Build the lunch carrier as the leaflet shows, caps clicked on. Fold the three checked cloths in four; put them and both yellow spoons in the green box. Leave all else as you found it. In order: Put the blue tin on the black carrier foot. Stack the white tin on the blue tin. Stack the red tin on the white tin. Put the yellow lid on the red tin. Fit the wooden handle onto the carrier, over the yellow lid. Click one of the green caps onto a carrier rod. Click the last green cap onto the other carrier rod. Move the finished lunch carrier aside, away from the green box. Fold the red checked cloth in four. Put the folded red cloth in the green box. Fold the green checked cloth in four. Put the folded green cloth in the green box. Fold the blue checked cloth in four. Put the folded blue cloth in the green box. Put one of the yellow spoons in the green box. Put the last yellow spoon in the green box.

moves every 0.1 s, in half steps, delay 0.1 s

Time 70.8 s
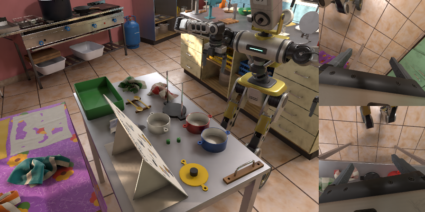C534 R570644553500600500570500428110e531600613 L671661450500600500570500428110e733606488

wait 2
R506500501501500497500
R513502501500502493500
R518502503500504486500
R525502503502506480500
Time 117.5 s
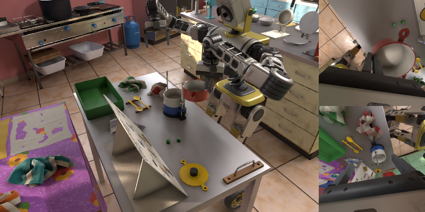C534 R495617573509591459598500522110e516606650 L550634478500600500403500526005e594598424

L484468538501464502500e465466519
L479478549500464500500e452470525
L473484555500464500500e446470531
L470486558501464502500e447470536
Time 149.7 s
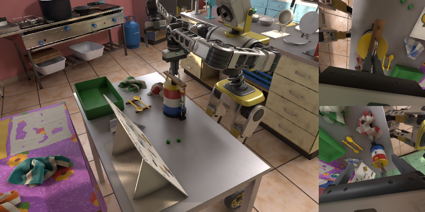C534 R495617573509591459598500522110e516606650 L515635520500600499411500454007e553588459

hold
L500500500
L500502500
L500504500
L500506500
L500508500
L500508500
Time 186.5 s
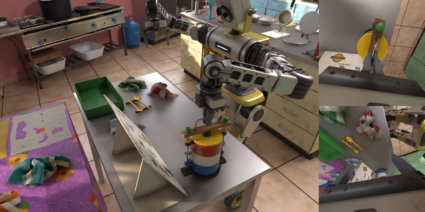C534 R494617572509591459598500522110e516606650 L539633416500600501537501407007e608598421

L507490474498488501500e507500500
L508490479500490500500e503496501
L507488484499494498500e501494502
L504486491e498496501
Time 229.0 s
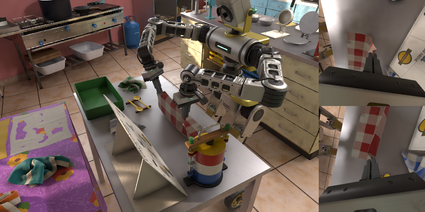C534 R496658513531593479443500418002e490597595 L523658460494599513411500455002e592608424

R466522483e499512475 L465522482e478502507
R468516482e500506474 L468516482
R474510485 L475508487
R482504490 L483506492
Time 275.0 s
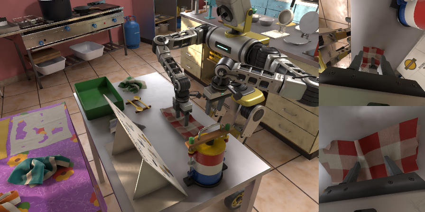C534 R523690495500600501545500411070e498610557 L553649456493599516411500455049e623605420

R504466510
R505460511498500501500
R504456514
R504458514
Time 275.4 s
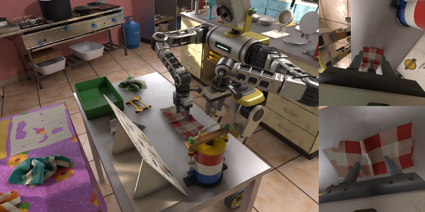C534 R524683497500600500545500411070e497606560 L553649456493599516411500455049e623605420

R503462512
R503472508
R502482503
R500492504
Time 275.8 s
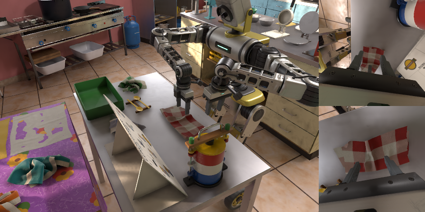C534 R525675499500600500545500411070e496601563 L553649456493599516411500455049e623605420

hold
R500500500
hold
R500500500500500500494 L500502500500500500497
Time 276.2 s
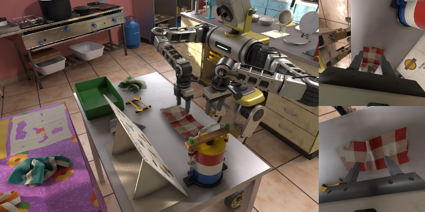C534 R525674500500600500545500411070e496601563 L553649456493599516411500455049e623605420

R500502504 L495510508
R502506511500500500484 L492520517500500500489
R504510518 L484538531
R506514525500500500482e494498513 L480552543497500499488e460504499
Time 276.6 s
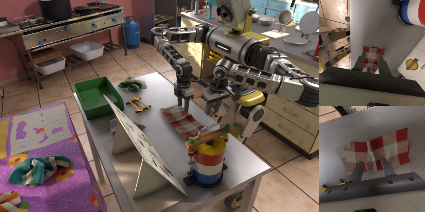C534 R525674501500600500545500411050e495601564 L551652459493599515411500454035e621606420

R505516527e493500516 L476562553
R506516529500500500483e493504516 L473564555497500499488
R507516531e493502519 L474568556
R507516531500500500492 L476566555498500501489
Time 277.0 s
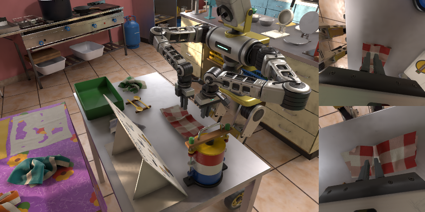C534 R527678508500600500545500411015e494601568 L546665470494599513411500455011e610608420

R505518527 L479564549
R505520523502500499495 L480558540498500501500
R504524514 L486552527
R503526508 L492544514
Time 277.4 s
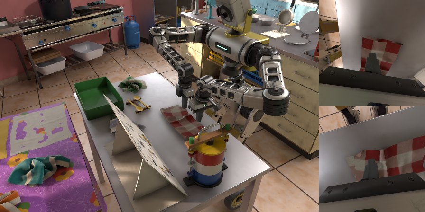C534 R528682513500600500545500411000e493603571 L542679480493599512411500455000e597615423

R502526503 L495538508500500500500
R500524500 L498534504
R500518500 L499526503
R500512500 L499516503
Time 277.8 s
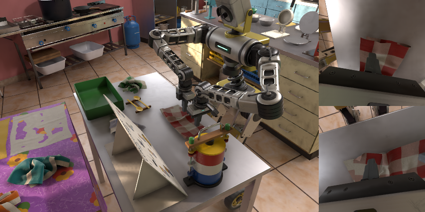C534 R528687514500600500545500411000e493606571 L541687482494599512411500455000e594620424

hold
hold
L499500498
hold
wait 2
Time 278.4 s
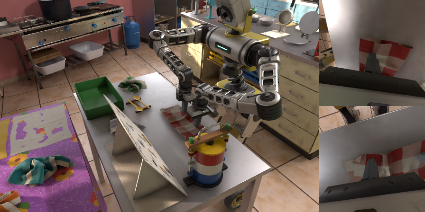C534 R528688514500600500545500411000e493607570 L541689482493599512411500455000e593621424

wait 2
L500502500
L500504500
L500506500
L500506500
L500506500
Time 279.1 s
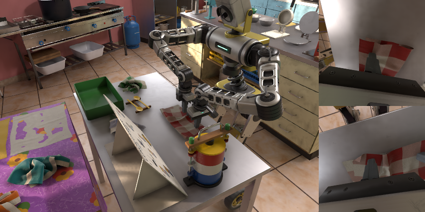C534 R528688514500600500545500411000e493607570 L541690482493599512411500455000e593621425

L501506502
L501506502
L500508500
L500510500
L500500500
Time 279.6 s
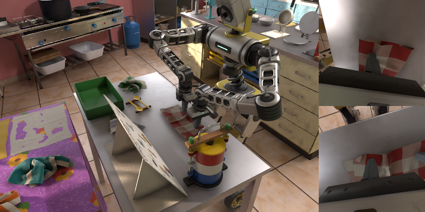C534 R529688514500600500545500411000e493607570 L541690482493599512411499455000e593622425

hold
hold
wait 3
L501502502
hold
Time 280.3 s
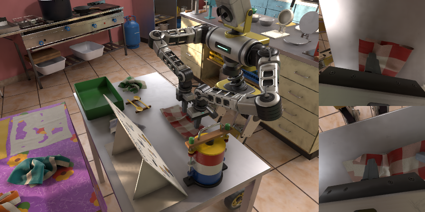C534 R528688514500600500545500411000e493607570 L541690482493599512411500455000e593622425

hold
L500504500
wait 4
R500502500
R500506500
R500508500
R500506500
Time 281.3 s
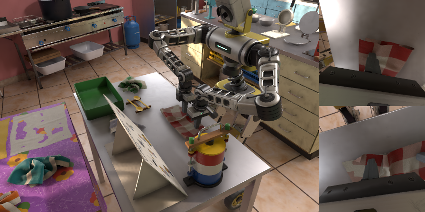C534 R528689514500600500545500411000e493607570 L541690482493599512411500455000e593622425

R499506498
R497506499
hold
hold
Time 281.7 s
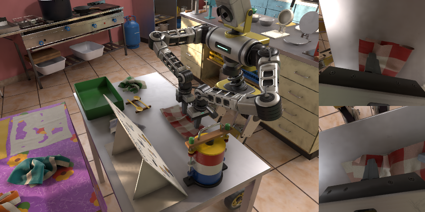C534 R528690514500600500545500411000e493608570 L541690482493599512411500455000e593622425

R500500500
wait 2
R498500501
R498500504
R495500508
R492500510
R490502511
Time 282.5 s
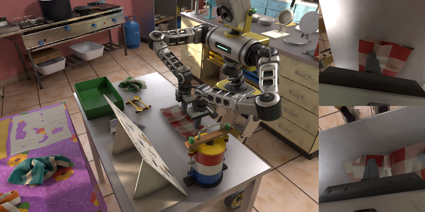C534 R528690515500600500545500411000e493608571 L541690482493599512411500455000e593622425

R490502511
R490500511
R490500514
R490502514
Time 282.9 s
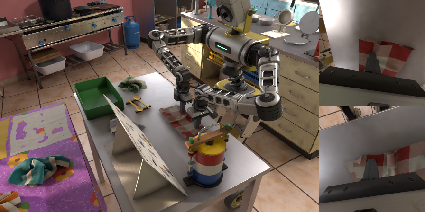C534 R526690517500600500545500411000e492608574 L541690482493599512411500455000e593622425

R490502511498500501500
R490500511
R490500511
R493500507
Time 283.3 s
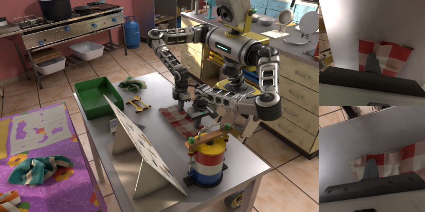C534 R524690520500600499545500411000e491608578 L541690482493599512411500455000e593622425

R496500505
hold
hold
hold
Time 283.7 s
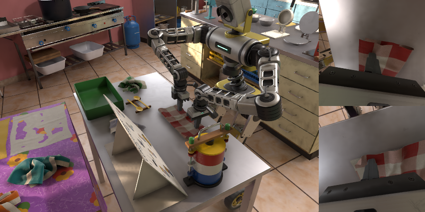C534 R523690521500600499545500411000e491607579 L541690482493599512411500455000e593622425

R498502501
R497502502
R493500507
R489500509
R487502510501500497500
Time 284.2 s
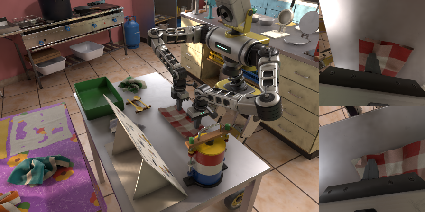C534 R521690522500600500545500411000e490607580 L541690482493599512411500455000e593622425

R489500512
R490500514
R491502512
R494500513
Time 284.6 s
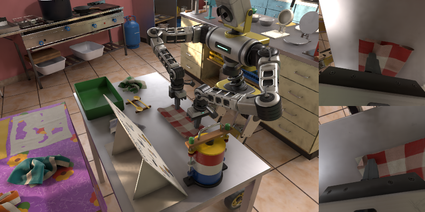C534 R519691525501600500545499411000e490607584 L541690482493599512411500455000e593622425

R496500517
R496500517e499490513
R498500515
R501502516
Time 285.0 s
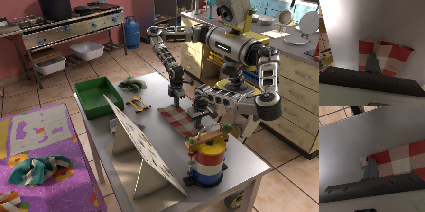C534 R518690528501600500545499411000e489606587 L541690482493599512411500455000e593621425

R502502518
R502500518
R503500517
R503502517
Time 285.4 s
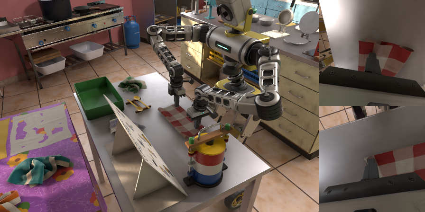C534 R519690532501600500545499411000e489606590 L541690482493599512411500455000e593621425

R503502517
R503500517
R503500517
R503500517
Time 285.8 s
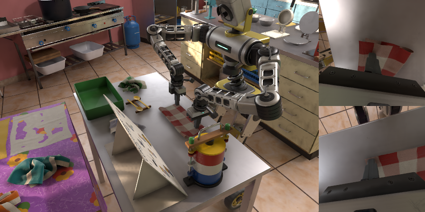C534 R520690535501600500545499411000e489606593 L541690482493599512411500455000e593621425

R504500514500500500510
R503492512500500500508
R501484509501500502518
R499472503
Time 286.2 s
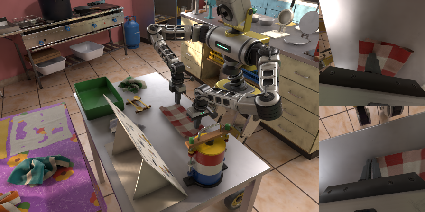C534 R521689538501600500545499411009e489605596 L541690482493599512411500455000e593621425

R498464497500500500512
R497462495
R497466495502500499504
R498474497
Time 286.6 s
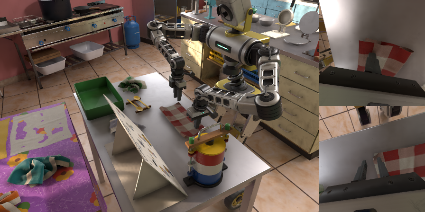C534 R520682538500600500545500411034e490601598 L541690482493599512411500455000e593621425

R499484498500500500500
R499492498
hold
hold
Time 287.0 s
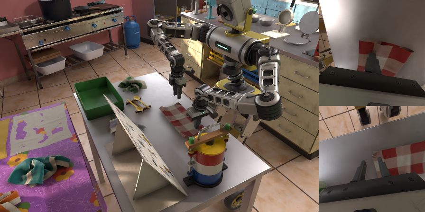C534 R520679538500600500545500411034e490599598 L541690482493599512411500455000e593621425

hold
L502498499
R501500497 L501488497500502500510
R506496487498500501500e503490482 L496468493500508500509
R511492476498500504497e501488471 L494452490502514499511
R519490467497500507500 L491448482502524499500
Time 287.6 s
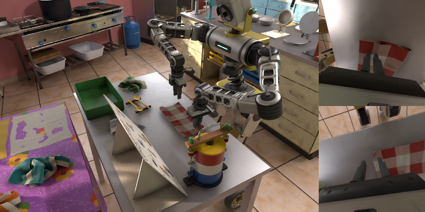C534 R520678536500600499545500411034e490598597 L540687482494599512410500457008e594620424

R523488457497500507500 L486450478500532500504
R524492455497500507500 L487464480500534500500
R522494456497500507500 L486478481502534499500
R522496460497500507500 L484490482502536499500
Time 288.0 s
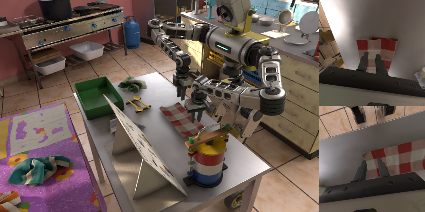C534 R525676528495600498545500411031e490597586 L538677478497599514403500477022e594615423

R522496460496500505500 L485494483502536499503
R520498460496500505500 L487494482503536501500
R520498460498500504500e516494450 L487494482503536501500
R522496460498500504500 L487494482502536499500
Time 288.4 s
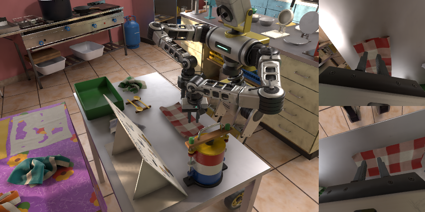C534 R529675519491599495545500411031e492597575 L535675474502599516400501504025e593614424

R521496461496500505500 L485494483502536499503
R521498461496500505500 L484494482502536499500
R520498460498500504500 L484494482503536501500
R520496460498500504500 L486494481503536501500e484490505
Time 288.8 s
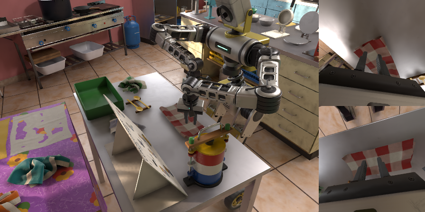C534 R534675510487599493545500411031e496596565 L531674470507598517405501531028e590614425

R522496460496498505500 L487494482503536501503
R522498460496498505500 L487496482502536499500
R521500458499500506500 L488498484502536499500
R518504453 L489504490502536499500
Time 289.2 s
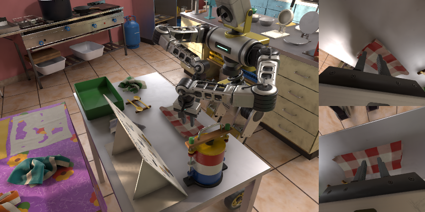C534 R538674501484598491545500411031e500597556 L528672466512598516417501556031e587613426

R519508448498500501500 L491512496502536499500
R519516443e534512456 L492522503500536500500
R519520439498500501500 L493530507500536500500
R516522443 L495532508500532500500
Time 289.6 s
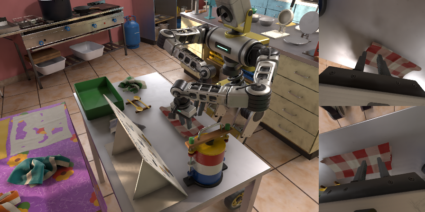C534 R542676490482598491545500411031e507599546 L526675465517598513436500577031e583614428

R514524451 L496532509500526500500
R508528464 L498532508501518502500
R502530477 L500532504501510502500
R500530488 L504530502500504500500
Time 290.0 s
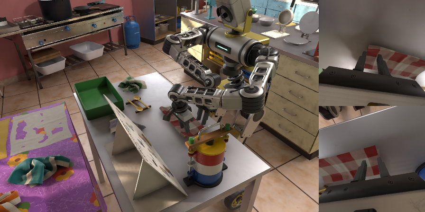C534 R545681479482598491545500411031e514605538 L525682467519598510453500588031e579618430

R499528494 L504530502
R498520497 L502522503
R499514498 L501514502
hold
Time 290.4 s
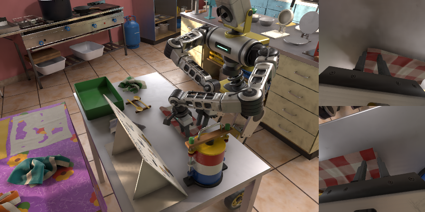C534 R545687477482598491545500411031e515608537 L526688467519598510454500589031e579620431

R500502500
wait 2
L500500500
R500502500 L501504502
R500504500
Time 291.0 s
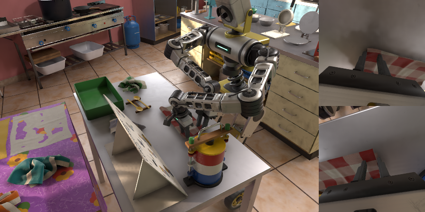C534 R545688477482598491545500411031e515609537 L526689467519598510454500589031e579621431

L501506502
L500506500
R499502498 L502506499
hold
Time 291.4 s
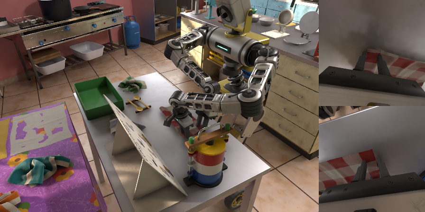C534 R545689477482598491545500411031e515609537 L526690468519598510454500589031e579621431

R500502500 L503504501
R499502503500500500496 L501504502500500500494
R498504504 L499504503
R497504502500500500491 L499506506500500500494
